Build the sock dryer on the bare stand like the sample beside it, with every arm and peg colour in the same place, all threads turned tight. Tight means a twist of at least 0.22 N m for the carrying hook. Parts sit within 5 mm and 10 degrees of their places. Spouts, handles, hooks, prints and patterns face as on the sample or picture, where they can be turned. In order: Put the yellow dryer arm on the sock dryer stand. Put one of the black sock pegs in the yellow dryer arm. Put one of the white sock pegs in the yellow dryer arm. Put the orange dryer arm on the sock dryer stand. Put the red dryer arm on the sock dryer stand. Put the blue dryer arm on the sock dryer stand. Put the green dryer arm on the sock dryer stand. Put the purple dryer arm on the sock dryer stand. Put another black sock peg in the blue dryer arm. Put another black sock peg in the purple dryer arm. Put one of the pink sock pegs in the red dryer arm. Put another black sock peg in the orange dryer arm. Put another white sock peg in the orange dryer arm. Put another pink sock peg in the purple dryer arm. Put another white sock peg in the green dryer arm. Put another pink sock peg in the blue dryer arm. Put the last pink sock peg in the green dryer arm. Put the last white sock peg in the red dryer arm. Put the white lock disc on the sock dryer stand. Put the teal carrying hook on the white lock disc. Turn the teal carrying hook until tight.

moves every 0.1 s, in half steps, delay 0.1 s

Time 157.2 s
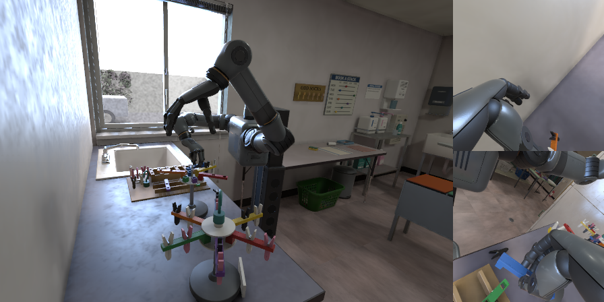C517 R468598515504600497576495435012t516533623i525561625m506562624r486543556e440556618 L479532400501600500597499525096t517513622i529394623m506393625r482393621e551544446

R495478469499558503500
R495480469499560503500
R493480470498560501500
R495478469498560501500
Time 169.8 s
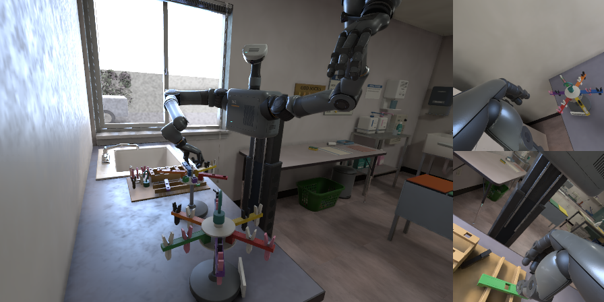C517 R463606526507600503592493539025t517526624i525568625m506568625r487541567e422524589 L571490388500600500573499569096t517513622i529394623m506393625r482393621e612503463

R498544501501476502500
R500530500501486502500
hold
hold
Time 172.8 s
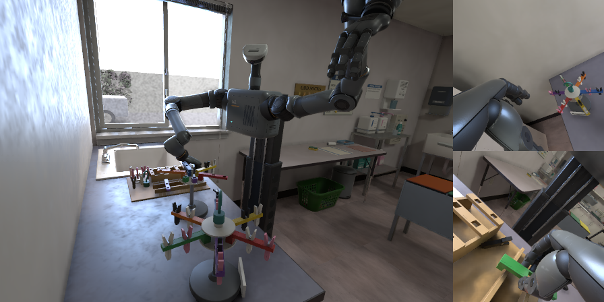C517 R462618527505600504582494557012t516531624i525560625m506561624r487541561e424532582 L571490388500600500573499569096t517513622i529394623m506393625r482393621e612503463

R499400489500528500500e489446531
R499388476500538500500r500501497e491444531
R498388456500542500500e497450520
R496400435499542498500e502458499
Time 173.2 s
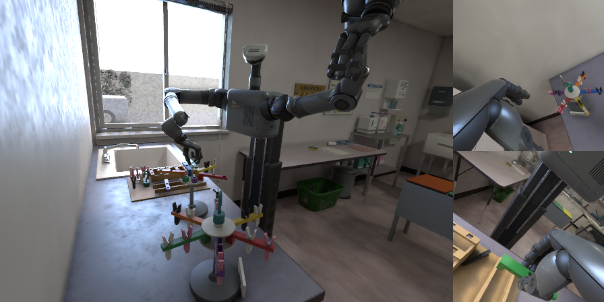C517 R462595522505600502593495536012t516531624i525560625m506561624r487541558e422520588 L571490388500600500573499569096t517513622i529394623m506393625r482393621e612503463

R496418412499544498500
R496438394500544500500r500501499
R492458383500544500500
R492478378497542499500e518498430
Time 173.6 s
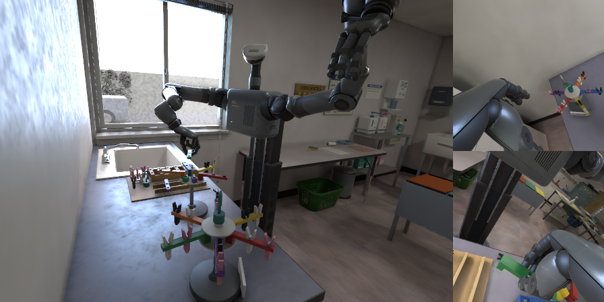C517 R461578502505600500600495503012t516531624i525560625m506561624r487542556e423514583 L571490388500600500573499569096t517513622i529394623m506393625r482393621e612503463

R493490376496542500500
R492494374496544502500
R493498376498542501500
R493498380497542499500t505527490e541506425
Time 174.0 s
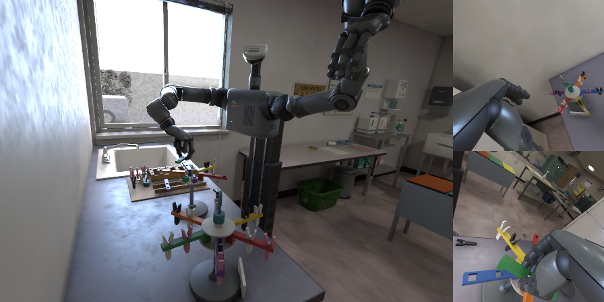C517 R459576474505600498596495471012t516531624i525560625m506561624r486543556e429514567 L571490388500600500573499569096t517513622i529394623m506393625r482393621e612503463

R494502391496540500500e541502432
R494508409496532502500e542504442
R496522435496524502500
R496534466496518502500
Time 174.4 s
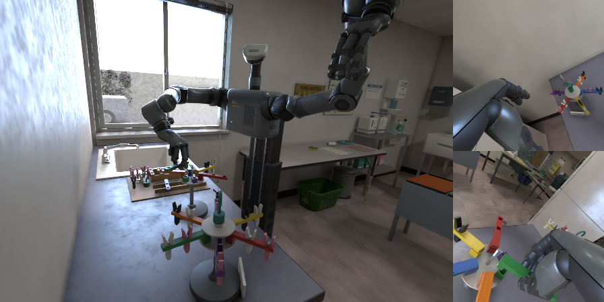C517 R458576452505600496584494446012t517531624i525560625m506560624r486543556e438516552 L571490388500600500573499569096t517513622i529394623m506393625r482393621e612503463

R496534488499510503500
R496518497499504503500
hold
hold
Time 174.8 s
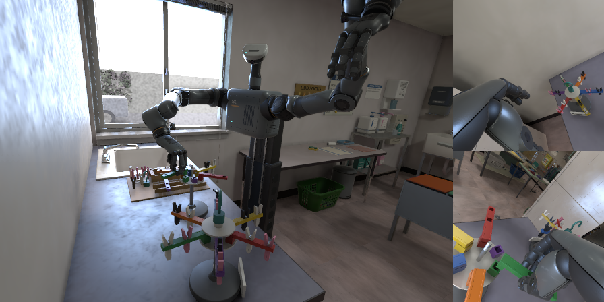C517 R458581449503600495580494441012t517531624i525560625m506560624r486543556e441518549 L571490388500600500573499569096t517513622i529394623m506393625r482393621e612503463

hold
R502506504500502500500
R500510504499504498500
R499510503499504498500
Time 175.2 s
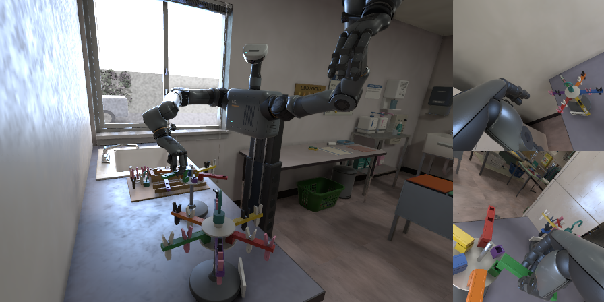C517 R458582449503600495580494440012t517531624i525560625m506560624r486543556e440518549 L571490388500600501573499569096t517513622i529394623m506393625r482393621e612503463

R498508501
R500510500
R500514500
R500516500502500499500
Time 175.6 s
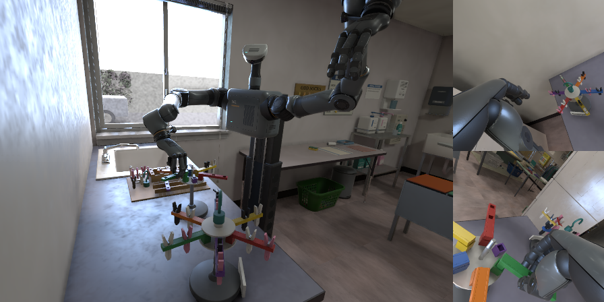C517 R458585449504600495579494439012t517531624i525560625m506560624r486543556e440520550 L571490388500600500573499569096t517513622i529394623m506393625r482393621e612503463

R500516500
R501514502502500499500
R500512500
R500506500
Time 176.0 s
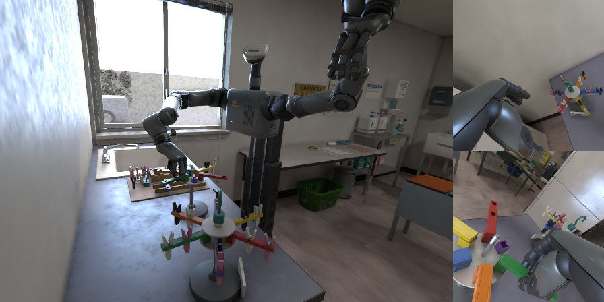C517 R458588449505600496579494439012t517531624i525560625m506560624r486543556e441522549 L571490388500600500573499569096t517513622i529394623m506393625r482393621e612503463

hold
hold
Rt503521493i499489496m500492496
R501502502t501507498i500496499m500497499
Rt500499500i500501500m500501500
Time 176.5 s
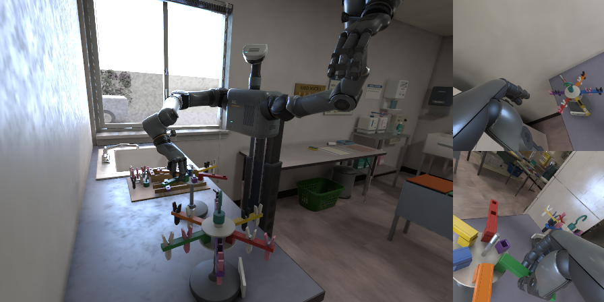C517 R458588449505600496579494439012t517531624i525560625m506560625r486543556e441522549 L571490388500600500573499569096t517513622i529394623m506393625r482393621e612503463

R500500500t500499500i500501500m500501500
R500498500t500498500i500502500m500502500
R501492502t500498500i500502500m500502500
R499474503503506501500t500495500i501507500m500505500r500499502
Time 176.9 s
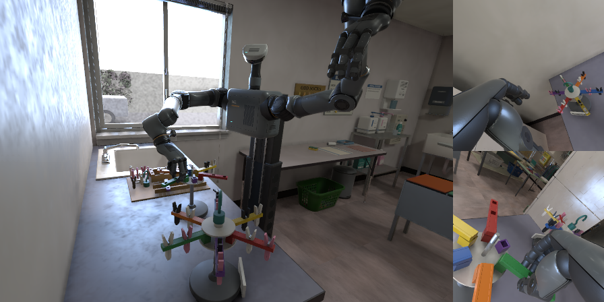C517 R458588449505600496579494439017t516529624i525562625m506562625r486543556e441522549 L571490388500600501573499569096t517513622i529394623m506393625r482393621e612503463

R496458505504516503500m500505500r500499505e488458515
R490454521506530504500t500498500r500497506e473438532
R484462539509542504500r500498506e466426553
R476478559510552506500i500500499r500499505e470410565
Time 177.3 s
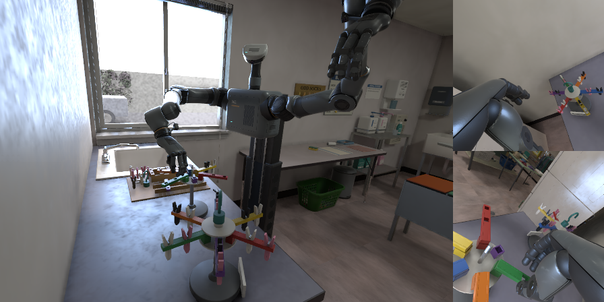C517 R457581451502600499571497429027t516525624i525568625m506568625r487541560e438514553 L571490388500600501573499569096t517513622i529394623m506393625r482393621e612503463

R469494572508558507500r500500504e484396566
R472506573505558506500
R476512566504554507500
R477514557503546505500e540408513
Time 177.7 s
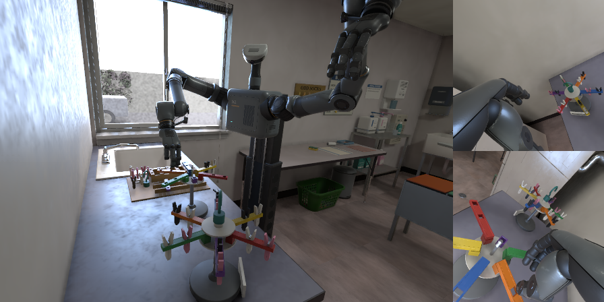C517 R450579466498600504535505407027t516525624i525568624m506568625r487540566e434492566 L571490388500600500573499569096t517513622i529394623m506393625r482393621e612503463

R481516546501538502500e524446512
R487520540499532503500e488496529
R486520539499532503500e457534549
R477526548496540502500
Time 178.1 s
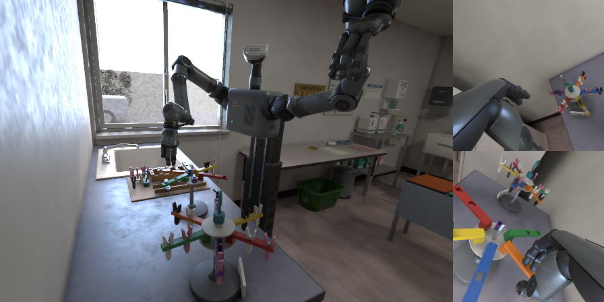C517 R447582476496600505506506400027t516525624i525568624m506568625r487540566e438480570 L572490388500600501573499569096t517513622i529394623m506393625r482393621e612503463

R472536559496552505500
R472544564492560506500
R474548563491562505500
R475552562491562505500e479554529
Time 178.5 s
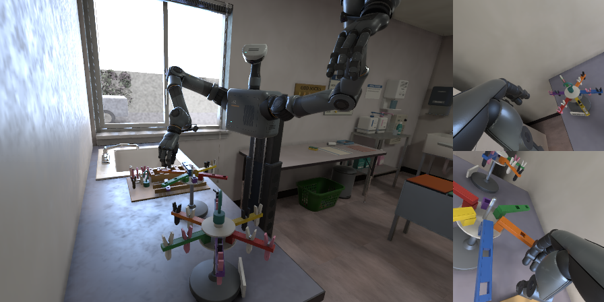C517 R441590489494600504469502405027t516525624i525568624m506568625r487540566e427494584 L571490388500600500573499569096t517513622i529394623m506393625r482393621e612503463

R476554559493562504500e488544511
R475556560492560502500e490544507
R475552557492558502500e491544505
R480550548493554499500e493542499
